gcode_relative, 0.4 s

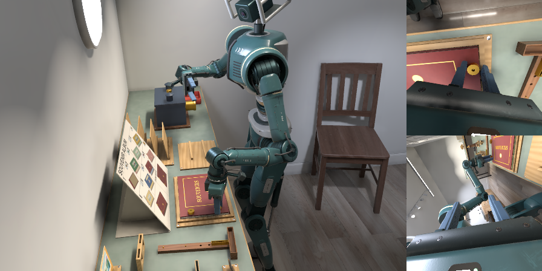R 317 -44 281, -19 97 -16, 1 -16 -99, 60. L 280 500 34, 1 0 -100, 31 95 0, 32. Base. Camera 402 1633 909, -6 -89 -45, -99 9 -5

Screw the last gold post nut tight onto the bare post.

T2 G91 G1 X0.0 Y0.0 Z0.0 A0.0 B0.0 C-9.3 S0.0
